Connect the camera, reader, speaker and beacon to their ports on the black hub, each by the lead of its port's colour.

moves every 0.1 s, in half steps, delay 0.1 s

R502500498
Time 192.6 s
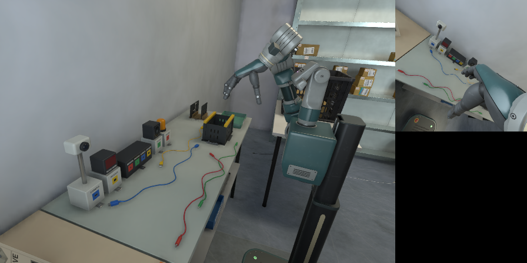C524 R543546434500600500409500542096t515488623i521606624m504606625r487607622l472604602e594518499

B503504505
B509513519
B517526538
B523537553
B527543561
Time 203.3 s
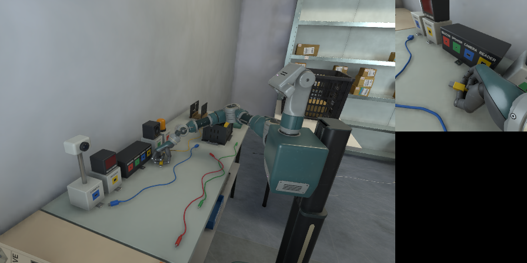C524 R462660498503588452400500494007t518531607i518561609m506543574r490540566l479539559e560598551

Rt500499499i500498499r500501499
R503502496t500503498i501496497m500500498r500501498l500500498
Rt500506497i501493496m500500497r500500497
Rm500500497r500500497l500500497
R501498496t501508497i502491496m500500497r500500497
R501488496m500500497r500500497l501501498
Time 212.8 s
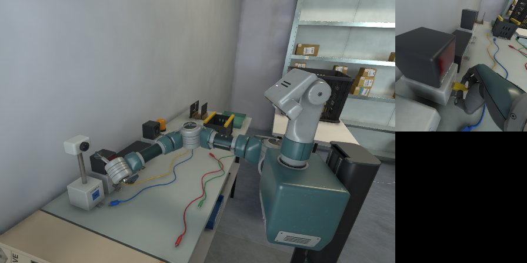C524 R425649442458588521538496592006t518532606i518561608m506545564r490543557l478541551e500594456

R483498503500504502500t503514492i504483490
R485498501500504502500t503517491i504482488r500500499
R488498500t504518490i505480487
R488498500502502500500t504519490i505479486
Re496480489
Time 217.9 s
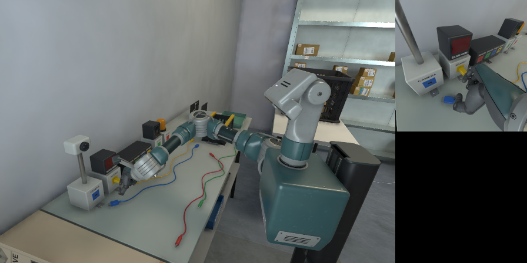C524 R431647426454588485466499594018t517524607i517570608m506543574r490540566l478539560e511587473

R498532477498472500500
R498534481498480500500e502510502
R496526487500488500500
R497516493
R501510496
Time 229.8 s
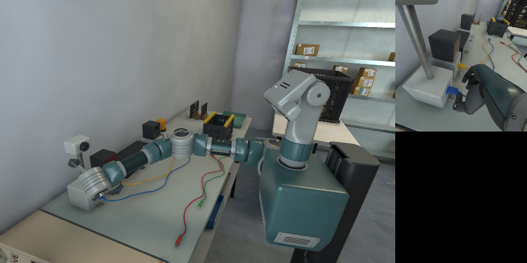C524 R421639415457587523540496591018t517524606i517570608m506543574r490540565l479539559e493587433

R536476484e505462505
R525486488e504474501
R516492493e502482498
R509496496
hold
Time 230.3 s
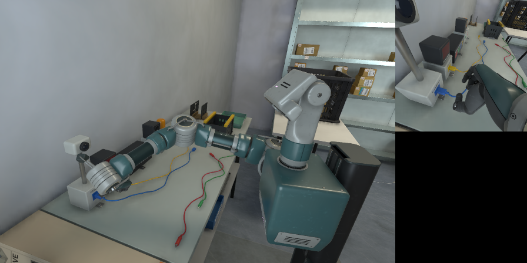C524 R428634413457587523541495591018t517524606i517570608m506543574r490540566l479539559e494580435

hold
hold
B500498500
B498491501
B496481501
B495471502
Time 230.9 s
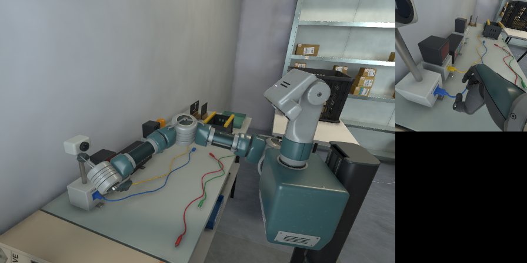C524 R429634415458587524540495591018t517524606i517570608m506543574r490540566l479539559e495580438

B493462502
B492455503
B491450504
B490446504
B489444504
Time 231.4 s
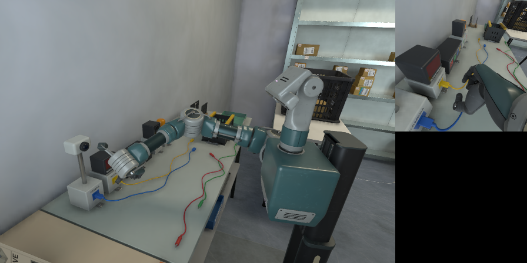C524 R436634435457587523540495592018t517524606i517570608m506543574r490540566l479539559e501580455

B489444504
B490446504
B491449504
B492454503
B493460503
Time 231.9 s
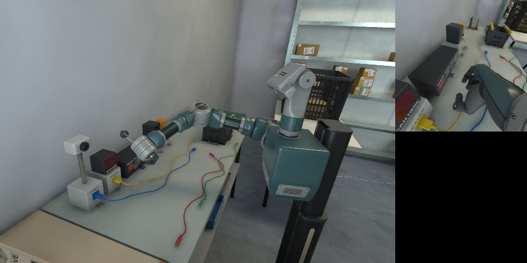C524 R445634461457587522538495592018t517524606i517570608m506543574r490540566l479539559e509580482

B494468502
B495476502
B497486501
hold
hold
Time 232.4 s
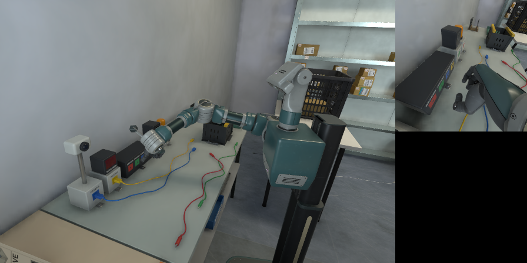C524 R449634473457587522537495593018t517524606i517570608m506543574r490540566l479539559e514580497

R507494503500502500500 B500500500
R517490518500506500500e507482518
R531488539500516502500e510466520
R543492549500526500500e512466523
R547496550498534500500e512468521
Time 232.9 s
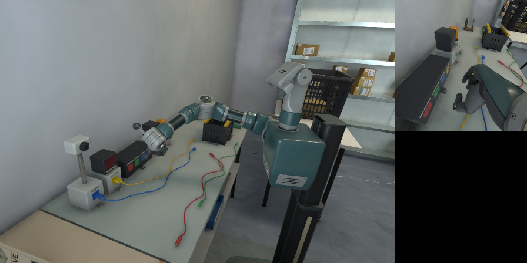C524 R453633478458587525545496589018t517524606i517570608m506543574r490540566l479539559e515576500

R547502550498538500500e513466517
R547504550500538500500e511474516
R545506550500538500500e510490524
R543508549500538500500e510494524
R543508549500540500500e510494524
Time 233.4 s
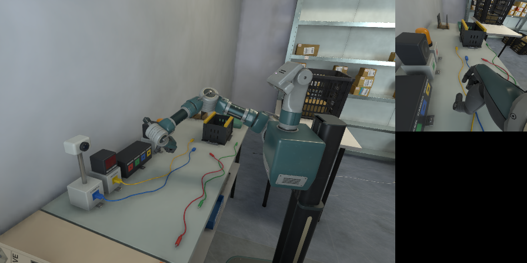C524 R466634493468587537573497569018t517524606i517570608m506543574r490540566l479539559e519568507

R544510547498540500500e510500531
R542512547498538500500
R540512546500538500500
R542512547500538500500
R542514547500538500500
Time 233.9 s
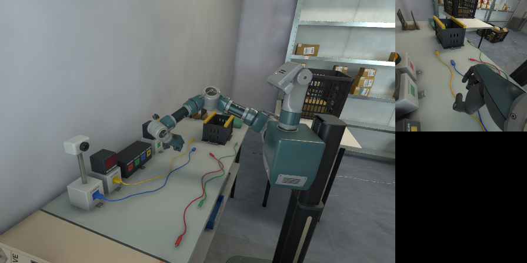C524 R478637508485587546594498535018t517524606i517570608m506543574r490540566l479539559e523569518

R540514546500538502500
R540516546500538502500
R540516546500538500500
R540518546500538500500
R540520546500538502500
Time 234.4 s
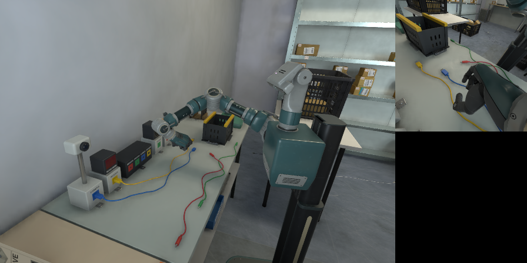C524 R489642521501588548600499500018t517524606i517570608m506543574r490540566l479539559e529572531

R540522548500538502500
R540524548500538500500
R538528546502536500500
R536530544502534500500
R532530537500528500500
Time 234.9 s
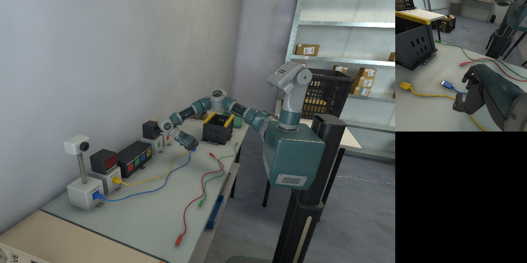C524 R500649535517587546594500466018t517524606i517570608m506543574r490540566l479539559e537577542

R525530527500520500500
R515522515500512502500
R507514505
hold
R502500498
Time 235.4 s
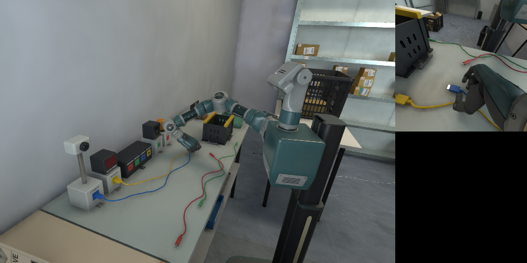C524 R504655539521588544590500457018t517524606i517570608m506543574r490540566l479539559e539581545

hold
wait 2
R502502500500498500500t500501500i500498499
R504506501500494500500t500506499i501494498m500500498r500500498l500500499
R506508501500490500500t500502500i500498499m500501500r500499500l500500501
R506508501502490500500t500507498i501494498m500500498r500500498l500500499
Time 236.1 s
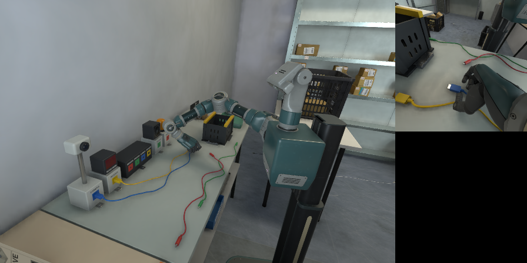C524 R504656540519588544592500460013t517527606i517567607m506543573r490540565l479539559e540581546

R506508503502490500500t500498501i500501501m500500501r500500501l500500501
R504508503t500502500i500497500m500500499r500501499l500500499
R504508503t500497502i499503502m500500502r500500501l500500501
R504508503t500498501r500500501
R505510505
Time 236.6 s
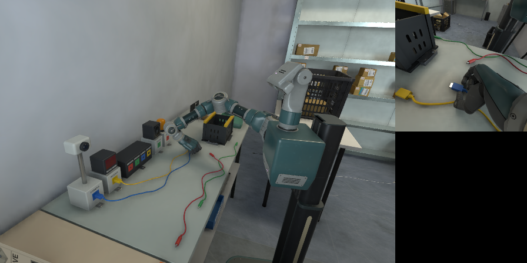C524 R504658541517587546594500465011t517528606i518565607m506543573r490540565l478539559e540581546

R505510505t500499500i500501500
R504508503l501500500
R502498498
hold
hold
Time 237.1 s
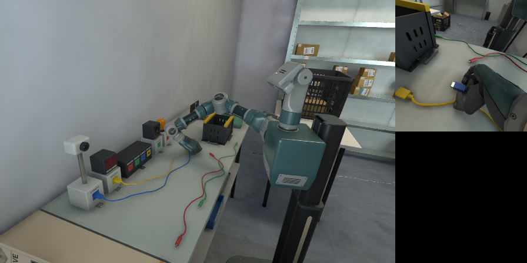C524 R505659542517587546594500465014t517526606i517568608m506543574r490540566l479539560e540582546

R501500496t500499500
hold
hold
R503498496t500503500i500497500
Rt500505500i500495500
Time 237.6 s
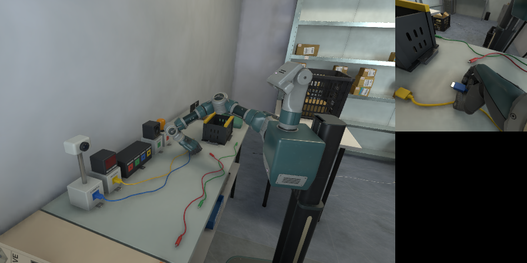C524 R505659542517587546594500465015t517526606i517568608m506543574r490540566l479539560e540582546

hold
R502500498i501495500
R502502498t500502500i501495500
Rt500502500i501495500
Rt500499500i500499500
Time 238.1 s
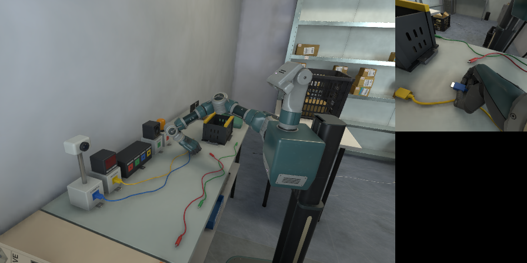C524 R505660541517587546594500465007t518530607i518560608m506543574r490540566l479539560e540582546

Rt500503499i501496498m500500499r500500499l500500499
Rt500507497i501493496m500500497r500500497l500500497
Rt500508497i501491496
R502498498t500509497i501491496m500500497r500500497
R501488496500498500500t500509496i501490495m500500497r500500497l501501498
R497476493500496500500i502490495m500500497l501501498
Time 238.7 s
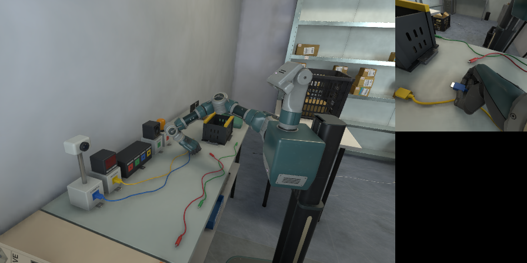C524 R505659542517587546594500465005t518531607i518560608m507543571r490540563l479539557e540582546

R489462482500486500500t500510495m500500497r500500497l501501498
R480452468500476500500i502489494m500500497r500500497l500500498
R471456458500468500500
R468466455500466500500m500500497r500501497l500500498
R466476453500464500500
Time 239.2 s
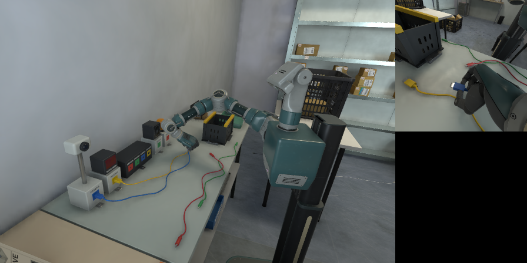C524 R498649534506588548599500487005t518532607i518560608m507543566r490540559l479540553e536576541

R466482455502462500500
R466486455502462500500m500501498r500501499l500501498
R466488455500464500500
R464490454500464500500
R464492454500462500500m500501499r499501499
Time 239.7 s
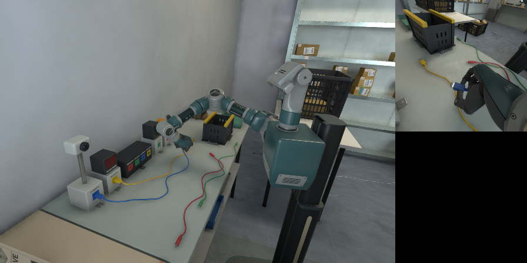C524 R487645522490587547598500521006t518532607i518560608m507544563r490542557l478541551e529573531

R464494454500462500500
R464496456500462502500e481490464
R464498456500464502500e481492464
R464498456500464500500e482496466
R461500458500462500500e482498466
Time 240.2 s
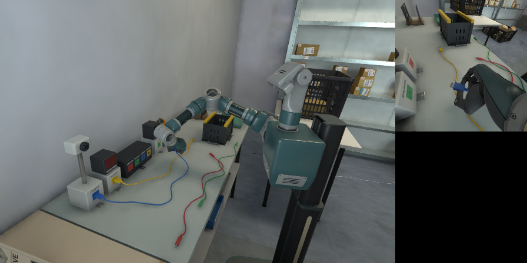C524 R477645511475588542586500551006t518532607i518560608m507545563r490542556l478541551e525571524

R459502458500462500500
R459502459500462502500
R459502459500464502500
R457504459500464500500
R453506460500462500500
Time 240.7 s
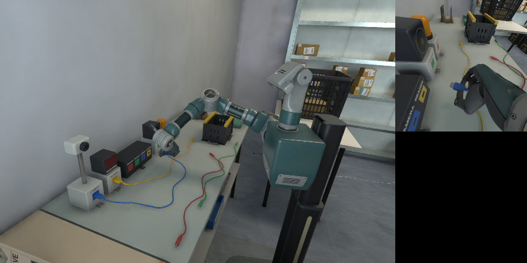C524 R464646499462588529561500579006t518532607i518560608m507545563r490542556l478541551e520571514

R452506464500464502500
R451508468502468502500
R454508477502474500500
R460510484500480500500
R473508493500488502500
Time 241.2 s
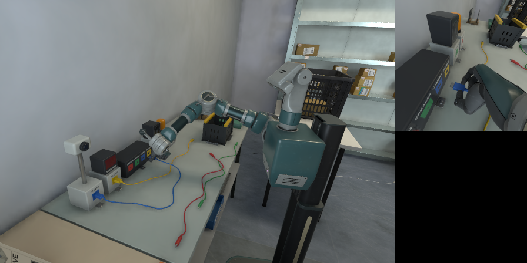C524 R451648492456588518538500593006t518532607i518560608m507545563r490542556l478541551e518573508

R486504497500494502500e496518501
R494500499e498518508
Re499514506
hold
R502498498
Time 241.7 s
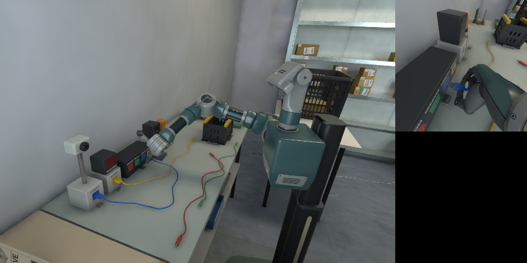C524 R448649491455588517535500594006t518532607i518560608m507545563r490542556l478541551e517576509

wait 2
R498498500502500498500
R496496501505502497500
R494496501505502497500
R494498501504500499500
R494498501
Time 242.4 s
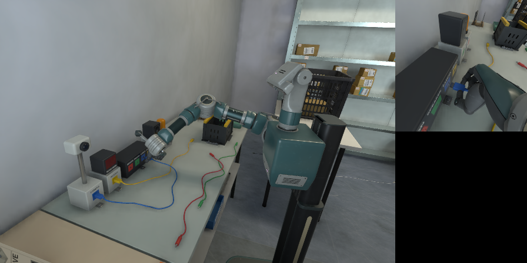C524 R447649492456588519536497593006t518532607i518560608m507545563r490542556l478541551e517576507

R494498501
R494498501
R494498501500502500500
R494500501
R496500499500502500500
